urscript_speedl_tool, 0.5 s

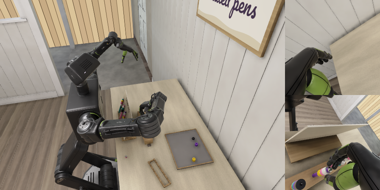R -19 880 893, 0 100 -1, -75 0 66, 18, tips 16 30 124, 24 64 126, 6 64 125, -10 41 63, -21 39 57. L -132 687 1324, 0 100 0, -96 0 -30, 96, tips 15 12 123, 21 -106 124, 4 -106 125, -13 -107 122, -28 -104 102. Base. Camera 1035, -3 62 79, 100 5 0

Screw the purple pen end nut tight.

speedl(in_tool([-0.004, 0.004, 0.000, -0.01, 0.02, -2.00]), a=5) # right
rq_move(199) # right
set_thumb([0.000, 0.004, 0.000]) # right
set_index([0.000, 0.000, 0.000]) # right
set_middle([0.000, -0.004, 0.000]) # right
set_ring([0.000, -0.001, 0.007]) # right
set_little([0.000, 0.000, 0.000]) # right
speedl(in_tool([-0.002, 0.000, 0.001, 0.00, 0.00, 0.00]), a=5) # left
rq_move(0) # left
set_thumb([0.000, 0.000, 0.000]) # left
set_index([0.000, 0.000, 0.000]) # left
set_middle([0.000, 0.000, 0.000]) # left
set_ring([0.000, 0.000, 0.000]) # left
set_little([0.000, 0.000, 0.000]) # left
set_base([0.000, 0.000, 0.000])
